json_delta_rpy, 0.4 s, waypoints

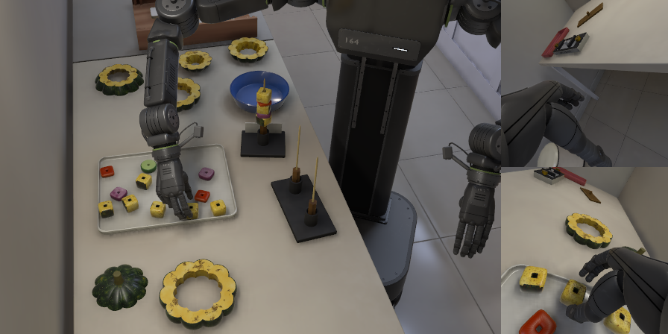R 565 -328 838, -7 29 -96, 96 26 0, 44, tips 12 11 105, 20 68 105, 5 68 105, -8 34 56, -18 33 50. L 502 260 886, 0 0 -100, -100 0 0, 81, tips 13 10 103, 18 -89 104, 3 -90 105, -11 -90 102, -24 -88 86. Base. Camera 1397 91 1850, -68 -22 -70, -31 95 0

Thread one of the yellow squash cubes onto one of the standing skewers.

{"right": {"position": {"x": -1.7, "y": 4.0, "z": -11.5}, "rotation": {"roll": 0.0, "pitch": 0.1, "yaw": -0.4}, "thumb": {"thumb_x": 0.1, "thumb_y": -0.2, "thumb_z": 0.0}, "index": {"index_x": 0.3, "index_y": 0.3, "index_z": 0.0}, "middle": {"middle_x": 0.0, "middle_y": -0.1, "middle_z": -0.1}, "ring": {"ring_x": 0.0, "ring_y": 0.1, "ring_z": -0.6}, "little": {"little_x": 0.1, "little_y": 0.0, "little_z": 0.1}}, "left": {"position": {"x": 0.1, "y": -0.2, "z": 0.0}}, "base": {"forward": 0.0, "left": 0.1, "turn_left": 0.0}}
